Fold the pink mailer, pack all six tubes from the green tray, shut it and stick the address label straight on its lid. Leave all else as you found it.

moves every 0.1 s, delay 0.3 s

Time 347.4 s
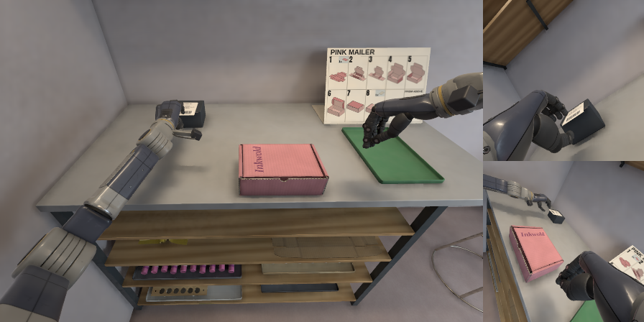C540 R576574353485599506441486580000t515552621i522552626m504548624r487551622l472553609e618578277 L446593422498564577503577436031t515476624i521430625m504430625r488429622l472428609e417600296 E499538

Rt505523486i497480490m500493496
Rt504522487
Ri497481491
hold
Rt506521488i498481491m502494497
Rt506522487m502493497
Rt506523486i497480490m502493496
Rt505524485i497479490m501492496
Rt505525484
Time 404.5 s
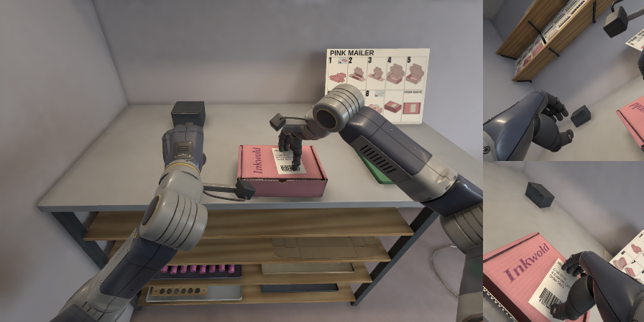C539 R534596370496600504481495598069t512505624i521588625m504589625r487589622l472590609e599577299 L476575350491564576508577436026t515474624i521433625m504433625r487432621l473430609e432622285 E499538

Rt508502501
R497499498t509502501
R498494501501501501500
R506493513501505500500t504501500
R514496522499508499500t496499499
R510501516t494499499
R503504506500502500500e499499501
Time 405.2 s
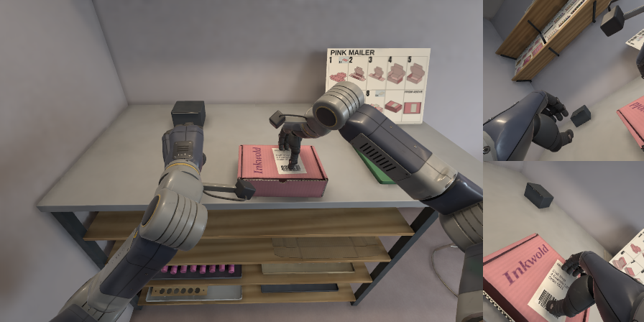C539 R534594371496600504482495598066t521507625i521588625m504588625r487589622l472590609e599576299 L476575350491564576508576436026t515474624i521433625m504433625r487432621l473430609e432621285 E499538

R500505500
R500504498
R500504498
R500503499
R500498499t500499500
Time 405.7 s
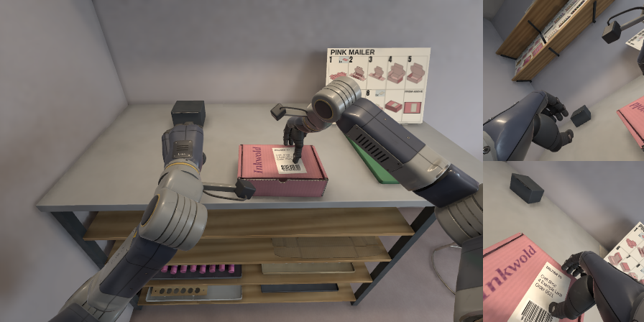C539 R537595377497600503489496599067t515506624i521588625m504588625r487589622l472590609e597574301 L476574350491564576508577436026t515474624i521433625m504433625r487432621l473430609e432621285 E499538

R500494497t499499500
R502494486
R504497477
R503502483
R500505493
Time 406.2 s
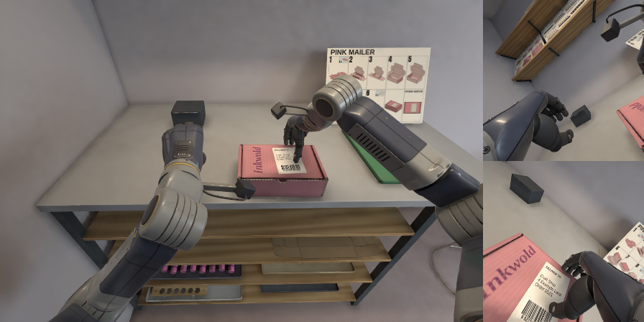C540 R538594376497600503489497599067t515506624i521588625m504588625r487589622l472590609e597574301 L476575350491565576508576436026t515474624i521433625m504433625r487432621l473430609e432621285 E499538

R499506499
R499505500
R500504499
R500503499t501500500m500502501
R500498499e501495500
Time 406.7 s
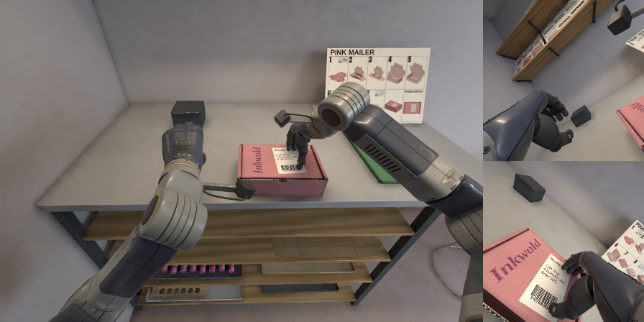C539 R539595371497600504489496599067t515505624i521588625m504587625r487589622l472590609e601576298 L476574350491564576508576436026t515474624i521433625m504433625r487432621l473430609e432621285 E499538

R499494497
R498494489
R497497481
R498502485
R500505494
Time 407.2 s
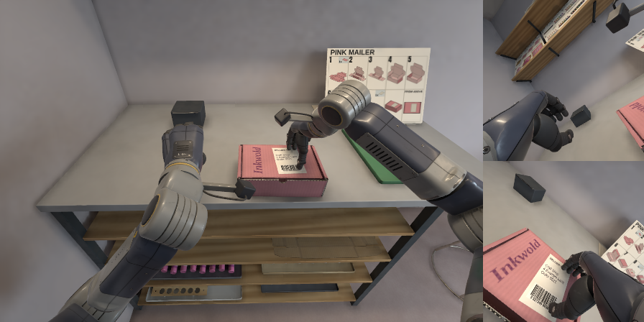C540 R538594370497600503489496599068t515505624i521588625m504589626r487589622l472590609e601575298 L476575350491564576508576436026t515474624i521433625m504433625r487432621l473430609e432621285 E499538

R500506499
R499505500
hold
hold
R500498499
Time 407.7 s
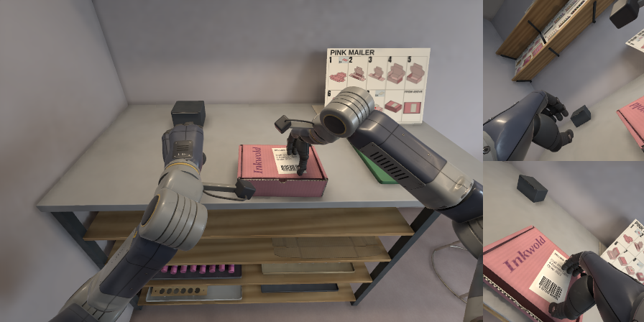C539 R538596365497600504489496599068t515505624i521588625m504588625r487589622l472590609e603577296 L476575350491564576508577436026t515474624i521433625m504433625r487432621l473430609e432621285 E499538

R496494499
R480494498m501500500
R466497496m500499500e480491517
R474501497
R491504499
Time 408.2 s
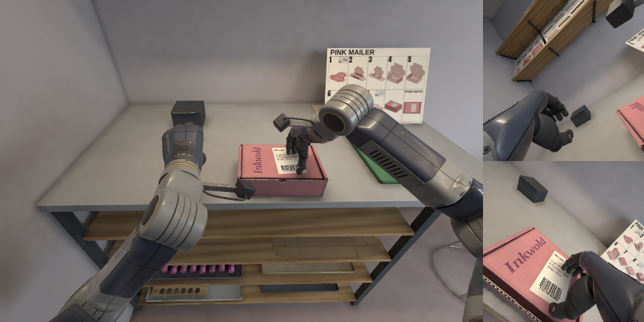C539 R536594365497600503489496599068t515505624i521588625m504589626r487589622l472590609e602576297 L476575350491565576508576436026t515474624i521433625m504433625r487432621l473430609e432621285 E499538

R500506499
R501505499
hold
hold
R500499499
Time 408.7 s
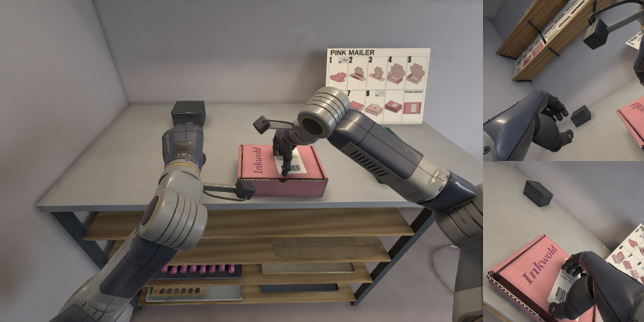C539 R528596365497600504489496599068t515505624i521588625m504588625r487589622l472590609e597575301 L476575350491564576508577436026t515474624i521433625m504433625r487432621l473430609e432621285 E499538

R500494500
R498493509
R496496516
R496501512
R498505504
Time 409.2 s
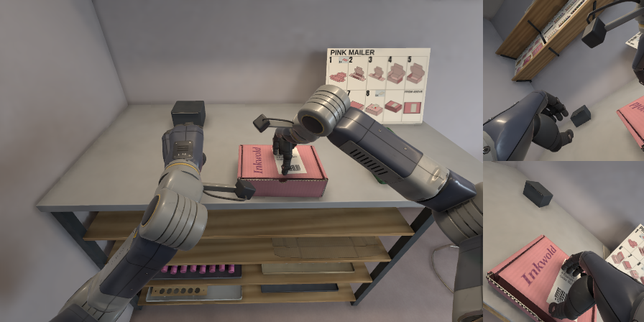C539 R528595365497600503489496599068t515505624i521588625m504588626r487589622l472590609e597574301 L476575350491564576508576436026t515474624i521433625m504433625r487432621l473430609e432621285 E499538

R500506499
R500504498
R500504498
hold
R500499499
